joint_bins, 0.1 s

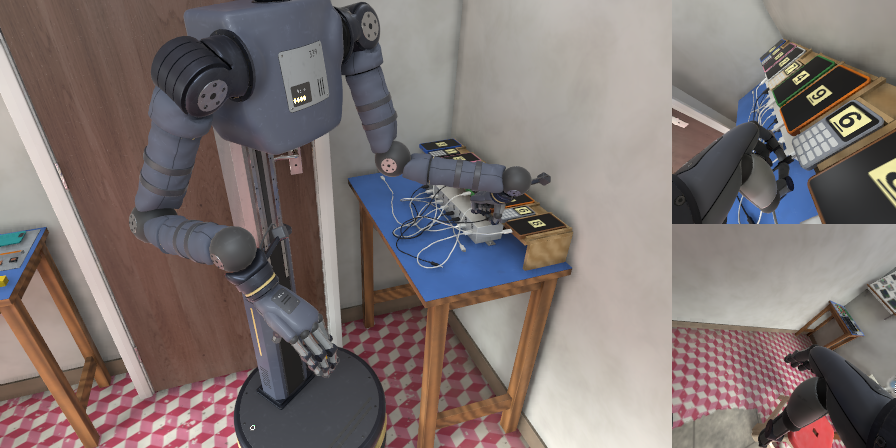R joints -28 13 17 131 29 -70 -14, 340 -301 219, 0 0 -100, 99 17 0, 96, tips 15 -12 123, 21 106 124, 4 106 125, -13 107 122, -28 104 102. L joints 14 4 19 74 -34 -109 120, 377 442 103, -2 4 -100, 81 -58 -4, 0, tips 17 -38 105, 19 -55 108, 7 -45 62, -10 -42 56, -22 -41 51. Torso joints 937. Base. Camera 752 -672 830, -55 64 -54, 78 62 -5

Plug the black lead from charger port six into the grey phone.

128 128 128 128 128 128 128 255 128 128 128 128 128 128 128 128 128 128 128 128 128 128 128 128 128 128 128 128 128 128 0 128 128 128 128 128 128 128 128 128 128 128 128 128 128 128 128 128 128 128
